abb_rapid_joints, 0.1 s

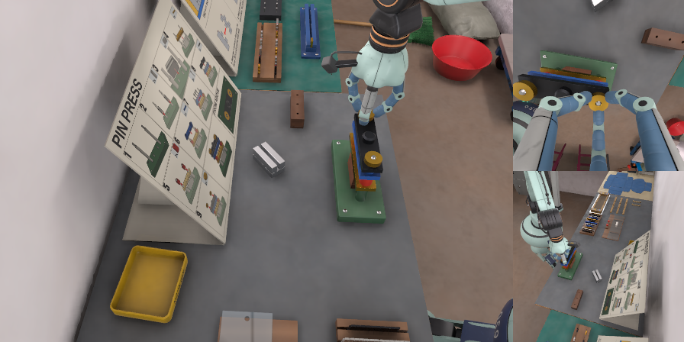R joints 29 9 101 6 59 58, 393 -210 147, 1 0 -100, 0 -100 0, 23, tips 0 -20 146, 17 10 146, -17 10 146. Torso joints 155. Base. Camera 356 408 689, 25 -58 -78, -92 -39 0
MoveAbsJ [28.8,9.3,101.2,6.4,59.3,58.3], vmax, fine, tool0;
g_MoveTo 23.1;
Set_thumb [0.0,-19.7,145.9];
Set_index [16.9,9.9,145.6];
Set_middle [-16.7,9.8,145.8];
Set_torso [155.0];
Set_base [0.0,0.0,0.0];

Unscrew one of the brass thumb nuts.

MoveAbsJ [28.8,9.2,101.3,6.6,59.5,30.7], vmax, fine, tool0;
g_MoveTo 8.3;
Set_thumb [0.0,-3.2,138.1];
Set_index [-2.1,-2.1,133.7];
Set_middle [3.0,-1.6,134.0];
